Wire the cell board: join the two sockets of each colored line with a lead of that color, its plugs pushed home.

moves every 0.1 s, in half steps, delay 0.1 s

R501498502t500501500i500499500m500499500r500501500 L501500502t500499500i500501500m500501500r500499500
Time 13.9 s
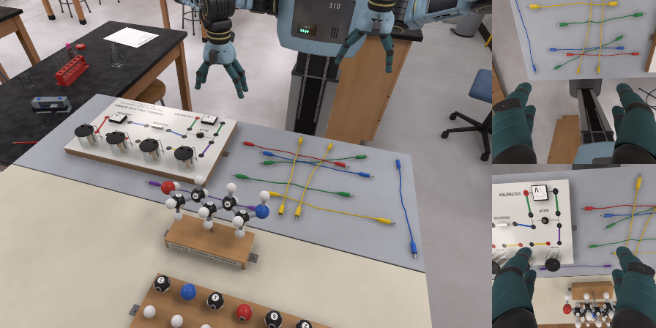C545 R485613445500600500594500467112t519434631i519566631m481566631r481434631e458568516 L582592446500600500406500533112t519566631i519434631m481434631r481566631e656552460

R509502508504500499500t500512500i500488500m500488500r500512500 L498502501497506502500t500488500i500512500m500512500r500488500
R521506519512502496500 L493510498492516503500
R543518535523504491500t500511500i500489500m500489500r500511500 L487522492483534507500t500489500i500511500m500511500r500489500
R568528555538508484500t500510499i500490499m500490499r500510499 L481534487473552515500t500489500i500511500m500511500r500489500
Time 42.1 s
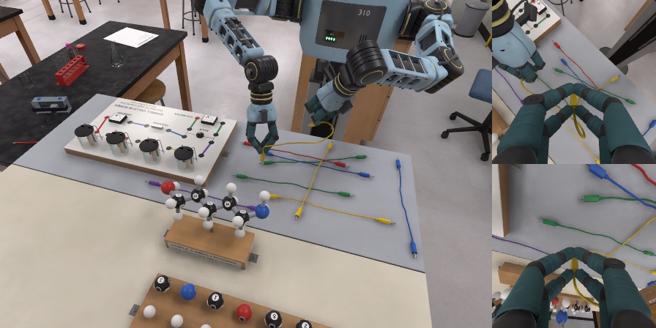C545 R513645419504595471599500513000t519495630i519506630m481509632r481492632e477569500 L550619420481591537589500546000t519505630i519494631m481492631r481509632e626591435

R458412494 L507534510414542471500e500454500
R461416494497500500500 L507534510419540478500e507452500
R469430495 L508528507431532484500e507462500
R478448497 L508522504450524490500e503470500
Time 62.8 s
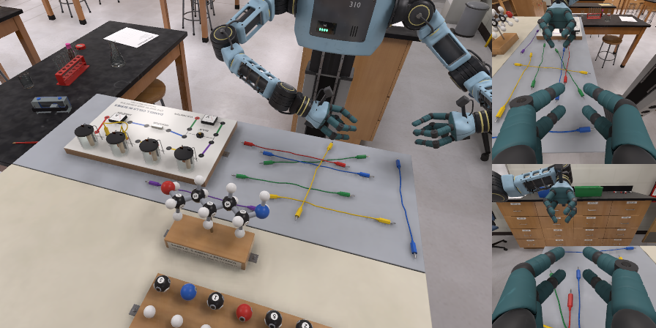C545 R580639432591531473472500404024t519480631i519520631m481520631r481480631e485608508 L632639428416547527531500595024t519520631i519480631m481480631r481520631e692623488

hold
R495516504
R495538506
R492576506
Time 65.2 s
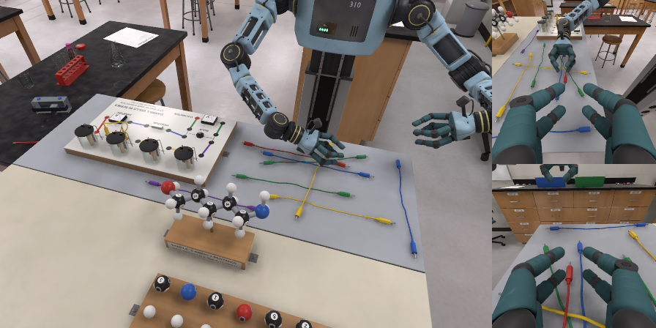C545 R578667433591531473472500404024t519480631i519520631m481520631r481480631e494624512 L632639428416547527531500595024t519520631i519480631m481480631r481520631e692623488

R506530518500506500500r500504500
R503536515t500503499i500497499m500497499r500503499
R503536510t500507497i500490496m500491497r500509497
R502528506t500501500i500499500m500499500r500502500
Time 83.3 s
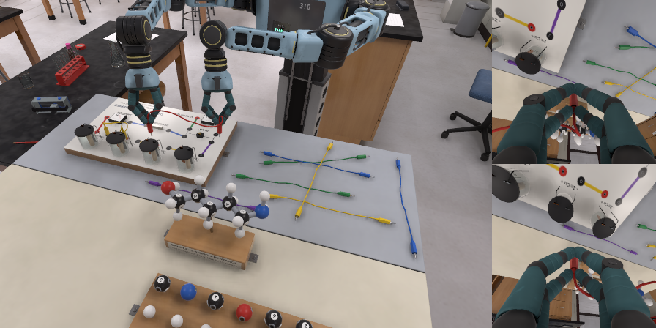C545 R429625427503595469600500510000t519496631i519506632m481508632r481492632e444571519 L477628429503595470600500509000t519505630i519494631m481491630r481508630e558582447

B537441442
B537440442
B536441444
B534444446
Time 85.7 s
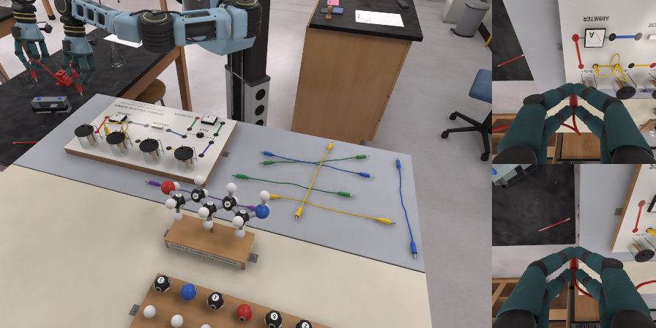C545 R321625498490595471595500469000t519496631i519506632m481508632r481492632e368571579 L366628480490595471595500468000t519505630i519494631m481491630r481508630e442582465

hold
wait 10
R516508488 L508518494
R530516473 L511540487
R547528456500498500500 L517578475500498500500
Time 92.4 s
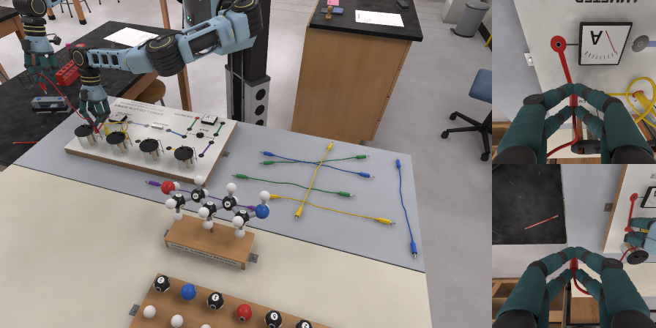C545 R330632489491595471595500470000t519496631i519506632m481508632r481492632e369574574 L370666473493596472595498470000t519505630i519494631m481492629r481508630e445599464

hold
hold
hold
hold
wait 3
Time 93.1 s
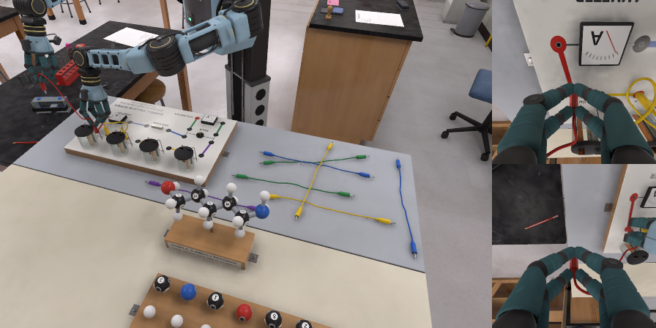C545 R330632489491595471595500470000t519496631i519506632m481508632r481492632e369574573 L370666473493596471595498470000t519505630i519494631m481492629r481508630e444599464

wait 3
L503510500t500491495i500516491m500513494r500485493
L503506500t500499498i500505496m500504498r500495497
L503500500t500509501i500492500m500494502r500505501
L504496499t500512501i500487501m500490502r500509502
L504494499m500489502r500510502
L506492501m500490502r500509502
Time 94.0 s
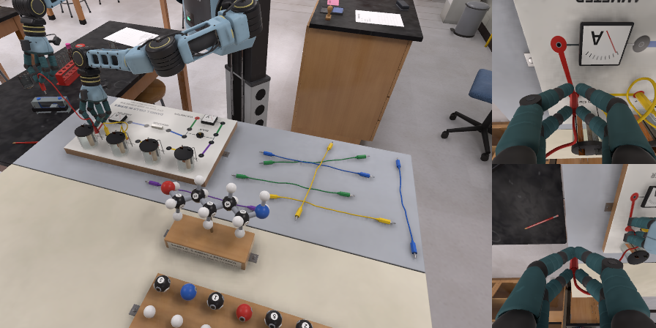C545 R330632489491595471595500470000t519496631i519506632m481508632r481492632e369574573 L370666473494596472595498470007t519512631i519490630m481489630r481512630e445599464

L506484508i500497500m500496501r500504501
L508476514m500499500r500501500
R508500501 L512456526m500501500r500499500
R517504503 L519434536e503482490
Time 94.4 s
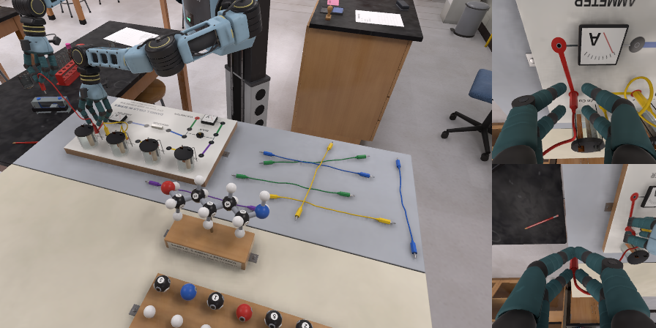C545 R330632489491595471595500470000t519496631i519506632m481508632r481492632e369574574 L370664474494596473595498470020t519518631i519482631m481480631r481519632e445598463

R542514506 L540414540m500501500
R571524512e494490532 L565406541
R600536518e494486539 L600406535498500501500e541462438
R621542520 L632412527498500504500e556450421
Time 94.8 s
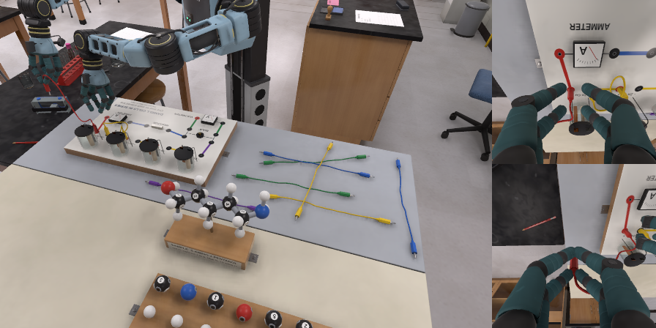C545 R334634489491595471595500470000t519496631i519506632m481508632r481492632e368573577 L375653479493596473595498470020t519518631i519482631m481481631r481518631e446595459

R633548522 L656420519e569432415
R638550522 L665426515497498502500e573432424
R634554523 L653436512e568436440
R623556521 L629448510497498500500e560440453
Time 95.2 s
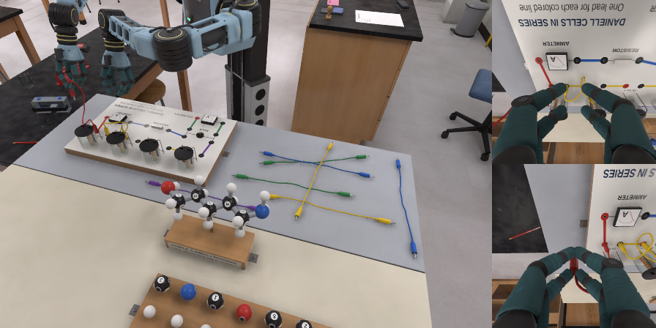C545 R353641492490595470595501470000t519496631i519506632m481508632r481492632e368571583 L396639483490595472595501469020t519518631i519482631m481482631r481518631e456585446

R597562518 L589466506e540454473
R568566512 L554480502
R540560508 L527492503
R519548506
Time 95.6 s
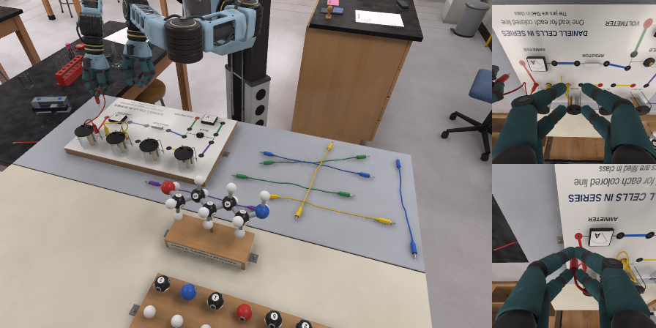C545 R370650495490595470595501470000t519496631i519506632m481508632r481492632e368571583 L412632485489595470595502470020t519518631i519482631m481482631r481518631e464577440

R508530504
R504514502
hold
hold
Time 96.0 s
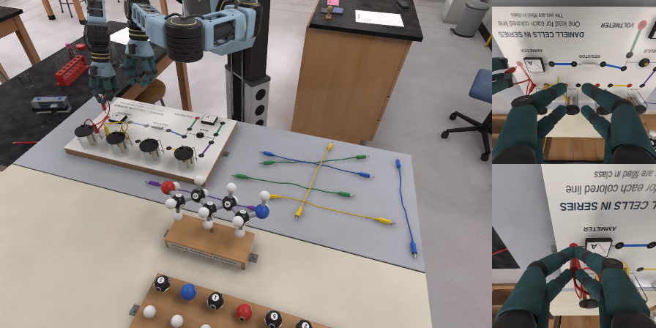C545 R372657496491595470595500470000t519496631i519506632m481508632r481492632e367574582 L413632485490595470595500470020t519518631i519482631m481482631r481518631e465577440

hold
hold
hold
hold
R500500500 L501500502
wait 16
R500506497507500500500
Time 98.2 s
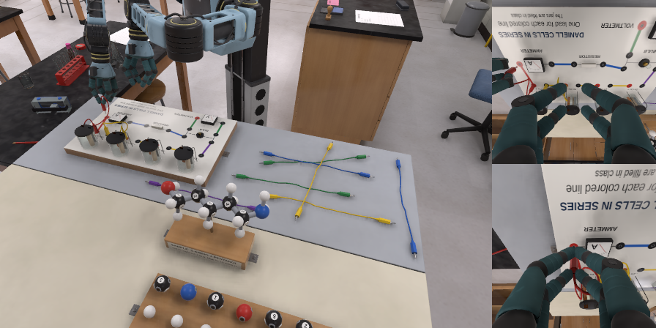C545 R372657495491595470595500470000t519496631i519506632m481508632r481492632e367574581 L413632485490595470595500470020t519518631i519482631m481482631r481518631e464577440

R499514496512500499500
R501518494512500499500
R500516497
R502514499
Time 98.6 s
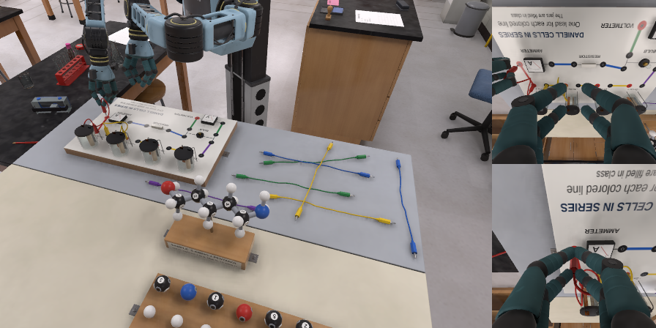C545 R372659495491597475595501470000t519496631i519506632m481508632r481492632e368575578 L413632485490595470595500470020t519518631i519482631m481482631r481518631e464577440

R501514502
R501516502
R503518500
R503522500
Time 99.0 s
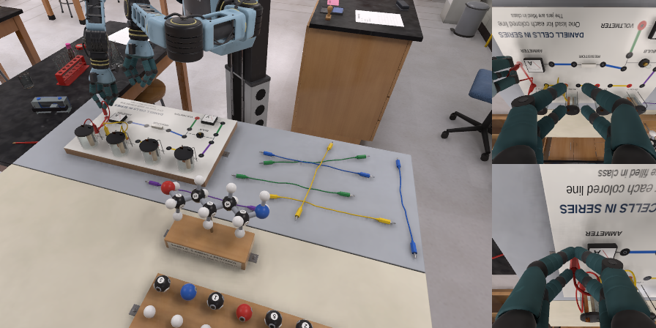C545 R371662495491597476595501470000t519496631i519506632m481508632r481492632e368576577 L413632485490595470595500470020t519518631i519482631m481482631r481518631e464577440

R503524500
R501528502
R501526502
R501526504
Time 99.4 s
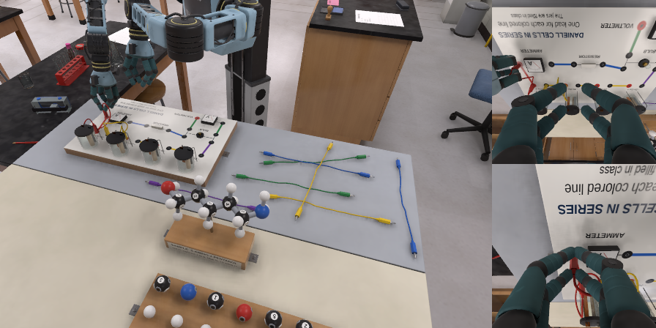C545 R372664494491596475595501470000t519496631i519506632m481508632r481492632e368578576 L414632485490595470595500470020t519518631i519482631m481482631r481518631e464577440

R501526504r500523488
R500524503m500479489
hold
hold
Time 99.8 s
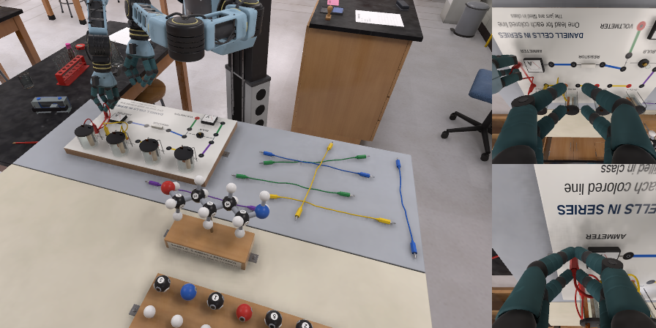C545 R372665494490596474595502470000t519496631i519506632m481507631r481493631e368578576 L414632485490595470595501470020t519518631i519482631m481482631r481518631e464577440

hold
hold
hold
hold
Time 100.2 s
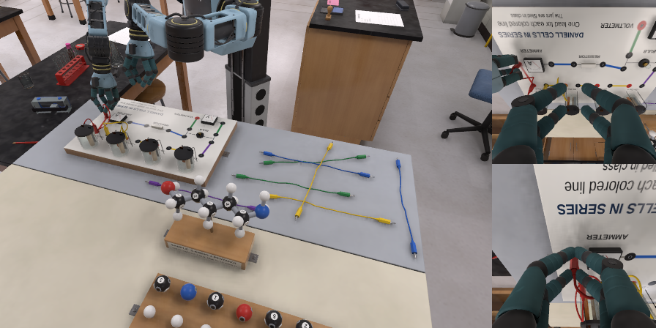C545 R371666494491596474595501470000t519496631i519506632m481507631r481493631e368579576 L414632485490595470595500470020t519518631i519482631m481482631r481518631e464577440

L500500500
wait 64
R504512505 L500496497504498499500t500502500i500498500m500498500r500502500
R504508505t500509495i500483491m500484492r500517492 L500492490510494497500
R504502505t500498498i500497496m500497497r500504497 L502486479518488494500
R504498505t500488500i500509499m500508500r500492500 L502480469525482494500
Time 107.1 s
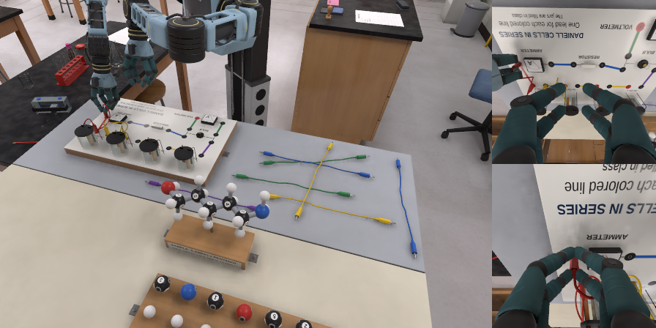C545 R371666494491596475595501470000t519495631i519506632m481508631r481492631e368579576 L414631484492596473596501472023t519519631i519481631m481480631r481520631e465577440

R504496505t500487500i500512499m500510500r500490500 L502476462530476493500
R504494505m500511500r500489500 L504474458535474494500
R504488509 L504478455538472494500
R505480514t500501500i500499500m500499500r500501500 L504482452539472496500
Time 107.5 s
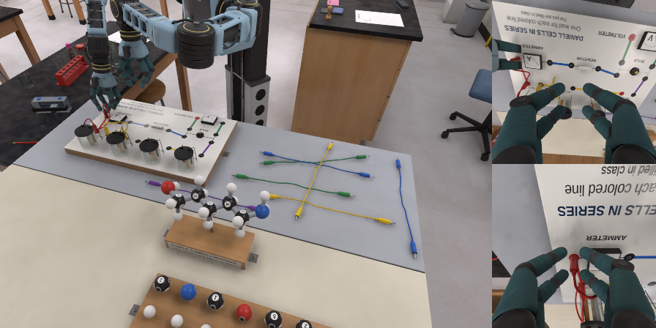C545 R372665495491597476595501470017t519483631i519516631m481517631r481483631e368579576 L414628478498599489599501484023t519520631i519480631m481480631r481520631e472578436

R508460524t500506498i500492498m500491498r500509498e498472521 L504488452538472497500
R515440534503502500500t500503500i500497500m500496500r500504500 L504490452538472497500
R528422541510508497500t500503499i500496499m500497499r500504499 L506492451537472500500
R545412541520514493500t500507498i500490496m500492497r500509496 L506494451538472502500
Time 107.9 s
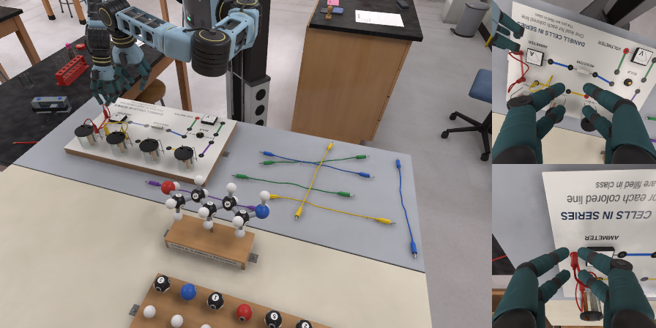C545 R373659498491597476595502470010t519486630i519513630m481513630r481487630e368575580 L414626471500599510600500500024t519520631i519480631m481480631r481520631e481581432

R567414530535528484500t500499501i500502501m500501501r500499501 L506494451538472504500
R590422518552540476500 L506496448538472504500
R608440508564548465500e534480398 L508496447536472506500
R617456501570554456500 L508498447538472507500
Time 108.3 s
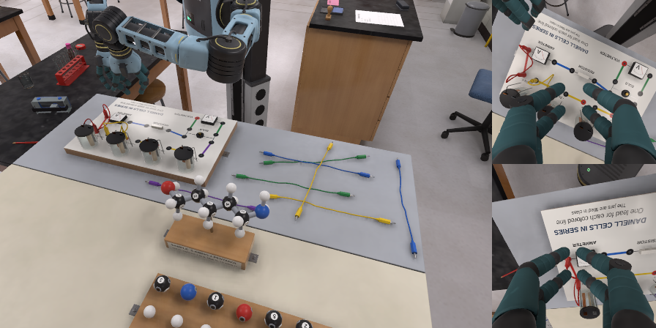C545 R383646503497600496589501455010t519486631i519512630m481513630r481488631e369568579 L415625463495595531599500515024t519520631i519480631m481480631r481520631e490584429

R619470497569558449500 L508496447536472508500
R619480497565558443500 L508496450537472510500
R616486499561558438500 L508496450536472511500
R612490500555560432500e513572453 L509496451535472514500
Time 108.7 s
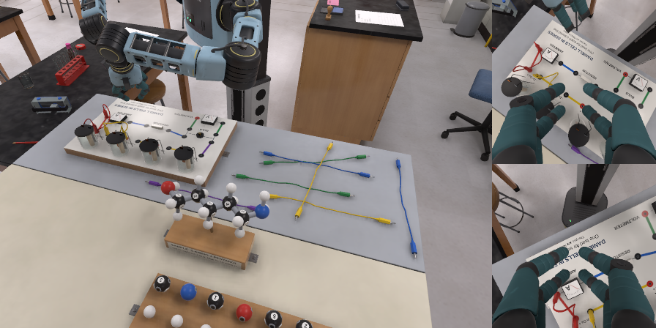C545 R402641503527592528571500430013t519485631i519514631m481514631r481486631e374570563 L416624455485586548595500530024t519520631i519480631m481480631r481520631e499587428

R608494502551560428500 L509496451536472516500
R604496503544560425500e492604509 L510498453535474517500
R600498504537558423500e487630532 L510498453532474516500e546512506
R592498507530556426500e488646554 L510498456529474516500e541508505
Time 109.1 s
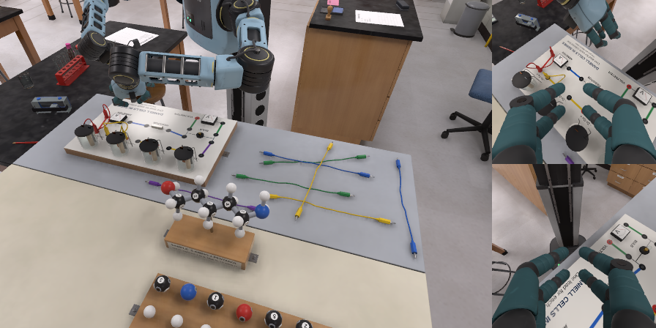C545 R420640503568565534545500411013t519485631i519514631m481514631r481486631e375582558 L417624447470574561590500544024t519520631i519480631m481480631r481520631e507590428

R573500508521546437500e495632558 L508498464525478514500e532504503
R553500508514536452500e502606550 L507500475518484511500
R531500505507522470500e505568534 L505500486
R515500504 L502500493505496504500
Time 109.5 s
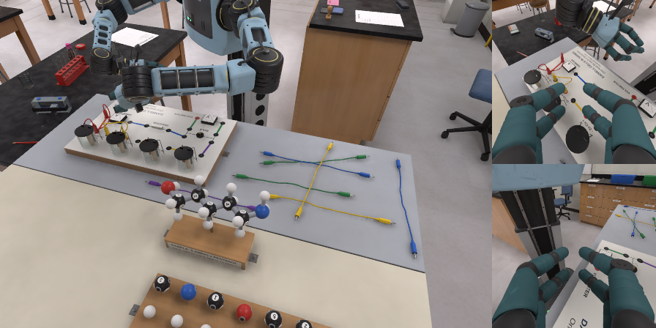C545 R432639504591536521522500403013t519485631i519514631m481514631r481486631e374602566 L418623441458563566584500554024t519520631i519480631m481480631r481520631e514591429

hold
hold
hold
hold
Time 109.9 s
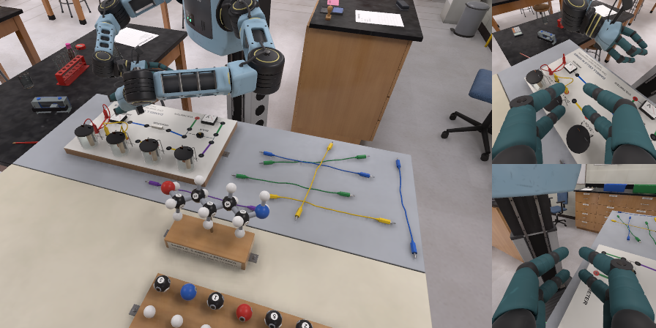C545 R433639504593531518519500402013t519485631i519514631m481514631r481486631e374606569 L418624440456561566584500555024t519520631i519480631m481480631r481520631e514591429

hold
L501498504
R502500506 L500498507
hold
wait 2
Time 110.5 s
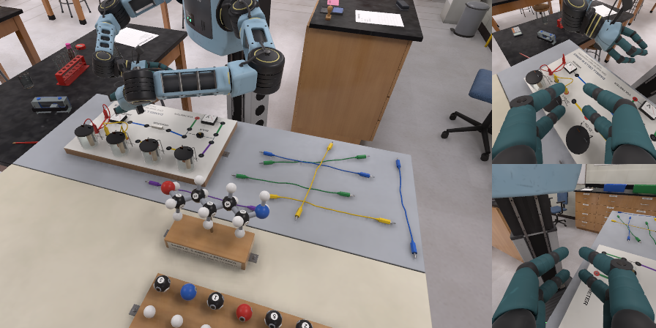C545 R433639504593531518519500402013t519485631i519514631m481514631r481486631e374606569 L418623441457561566584500555024t519520631i519480631m481480631r481520631e514591429

hold
R500500503
B499504505
B498511515
B496520526
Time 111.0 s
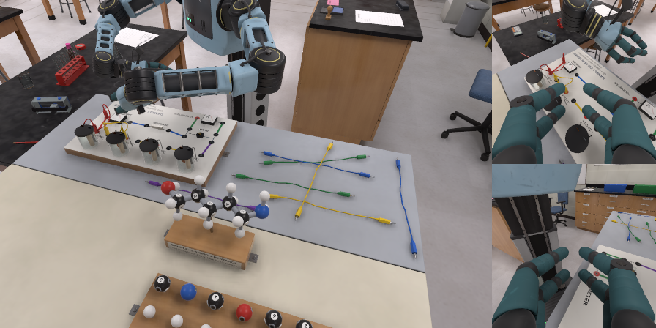C545 R434639503593531519520499402013t519485631i519514631m481514631r481486631e374606568 L419623440456561566583500556024t519520631i519480631m481480631r481520631e515591429

B495527536
B493535546
B491541555
B489546562
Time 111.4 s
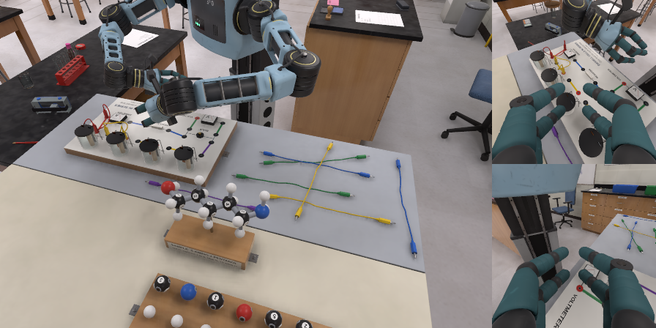C545 R450639489590531530532500405013t519485631i519514631m481514631r481486631e382606549 L443623424449561560576500565024t519520631i519480631m481480631r481520631e536591426

B488550568
B487555574
B487558577
B486559579
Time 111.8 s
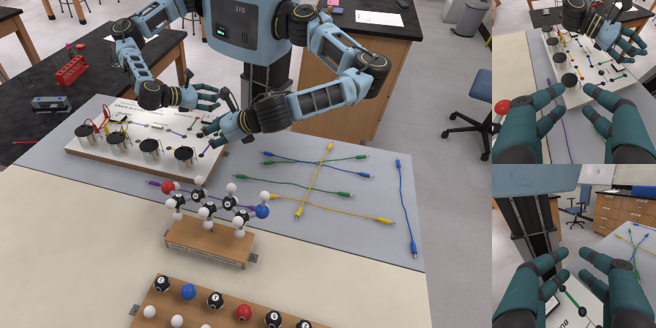C545 R482639469582531548551500414013t519485631i519514631m481514631r481486631e402606515 L489623405437561548561500580024t519520631i519480631m481480631r481520631e578591425

B485559580
B485558580
B486557577
B487554573
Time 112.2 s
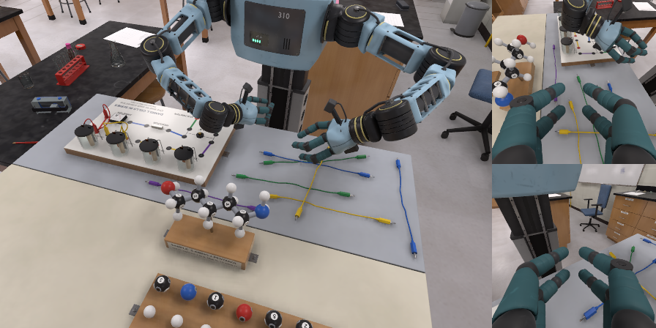C545 R524639455568531566570500428013t519485631i519514631m481514631r481486631e434606481 L546624394427561532540500592024t519520631i519480631m481480631r481520631e627591435

B488550568
B490545562
B492540554
B493534545
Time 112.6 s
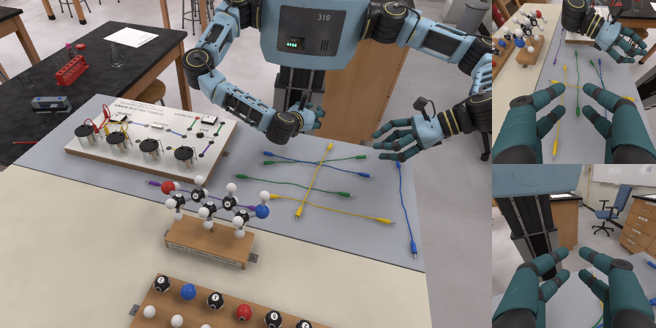C545 R559639452554531578583500444013t519485631i519514631m481514631r481486631e468606459 L593623396423561517521500598024t519520631i519480631m481480631r481520631e666591453

B494527536
B496519525
B498510514
hold
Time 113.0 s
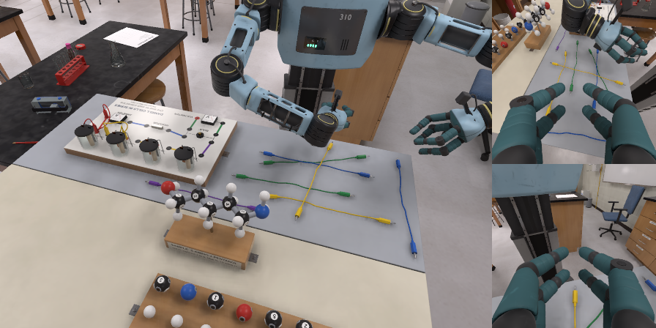C545 R577639453546531583588500452013t519485631i519514631m481514631r481486631e488606449 L616623400421561509512500599024t519520631i519480631m481480631r481520631e685591466

hold
hold
hold
hold
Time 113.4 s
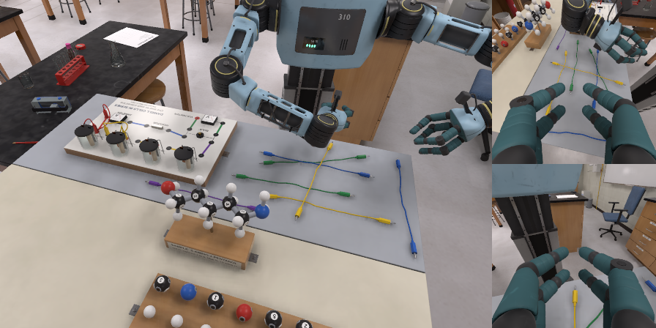C545 R576639452546531583588499452013t519485631i519514631m481514631r481486631e489606449 L615623400422561509511500599024t519520631i519480631m481480631r481520631e686591467

R501518502t500495500i500506500m500506500r500494500
R494540499 L497498502
R490576497500502500500
R491606494500504500500i500502500
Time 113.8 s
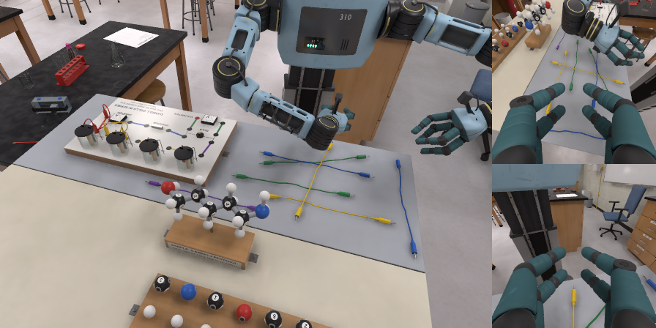C545 R577643452546531583588500452021t519481631i519519631m481519631r481482631e490607449 L616623400421561509511500599024t519520631i519480631m481480631r481520631e686591467

R494620495e536548511
R495618496e540544510
R497594500
R497564502
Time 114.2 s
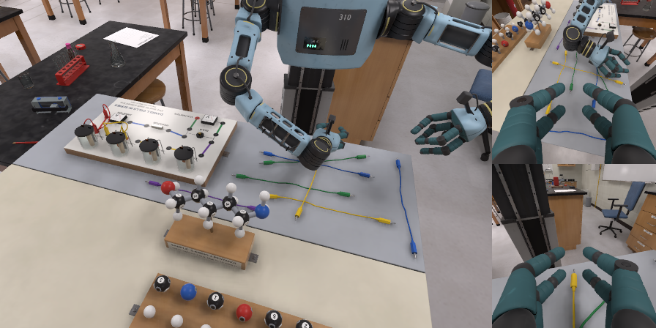C545 R576661451547530583587500451023t519480631i519520631m481520631r481480631e494615451 L616623400421561509511500599024t519520631i519480631m481480631r481520631e686591467

R497536502
hold
hold
hold
